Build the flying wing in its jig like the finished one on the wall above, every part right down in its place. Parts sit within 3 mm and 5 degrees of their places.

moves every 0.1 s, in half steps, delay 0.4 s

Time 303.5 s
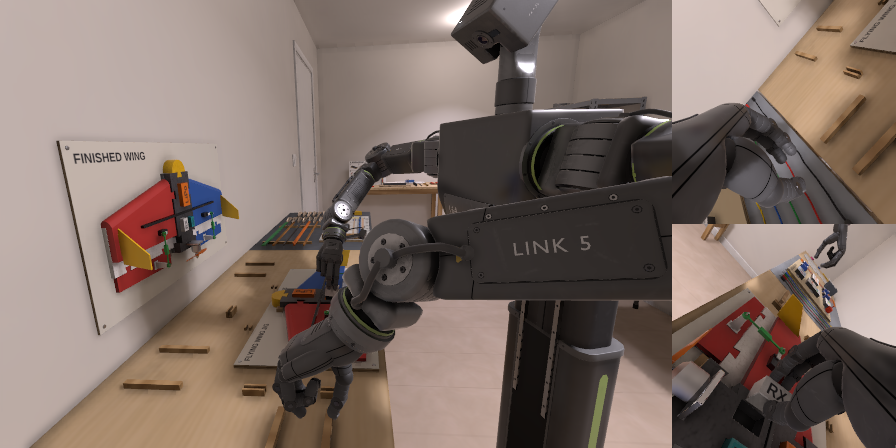C513 R495586451488598484491483402016t512523604i520551606m505552605r492534550l482534545e539510532 L492567328500600500597500474022t513478604i520444605m506444605r492466555l482467550e575503281

hold
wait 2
R501498498
hold
R501500498
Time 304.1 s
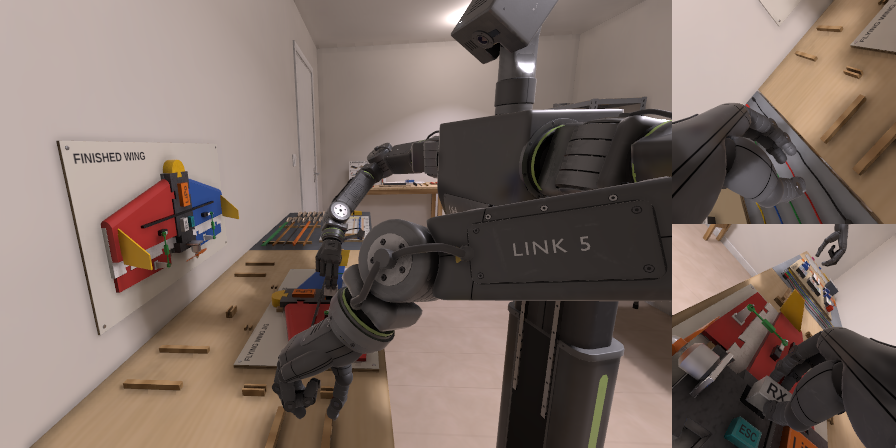C513 R494587454488598484491483402016t512523604i520551606m505552605r492534550l482534545e541511533 L492567327500600500597500474022t513478604i520444605m506444605r492466555l482467550e575503281

R501500498
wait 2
R504500501498500499500
R504502501496500499500
R504504501
R503504500
R503506500498500499500
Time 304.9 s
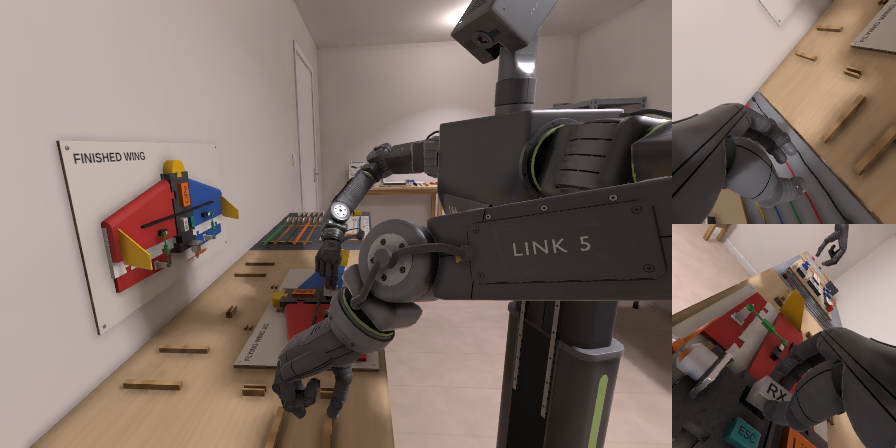C513 R494587454488598484491483402016t512523604i520551606m505552605r492534550l482534545e540511532 L492567327500600500597500474022t513478604i520444605m506444605r492466555l482467550e575503281

R503506500
R504506501
R505504504501500498500
R504502501510500493500
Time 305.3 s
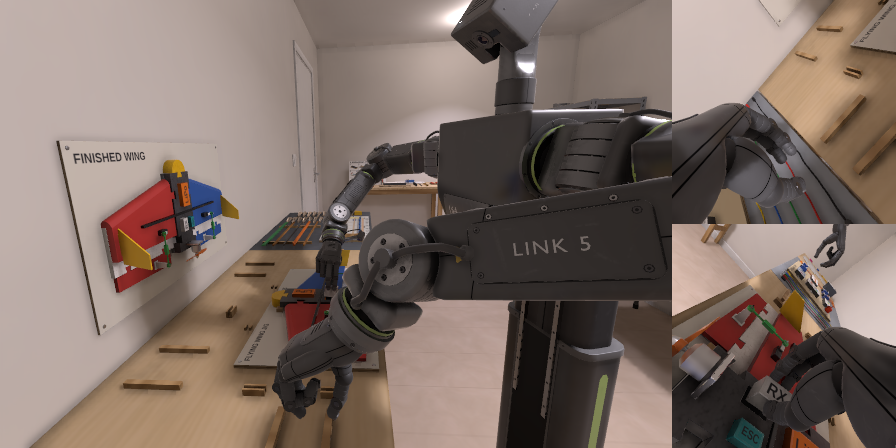C513 R494587454488598482491481402016t512523604i520551606m505552605r492534550l482534545e540511532 L492567327500600500597500474022t513478604i520444605m506444605r492466555l482467550e575503281

R501502496520500487500
R496504489527500480500
R491506488530500480500
R493510492522502484500
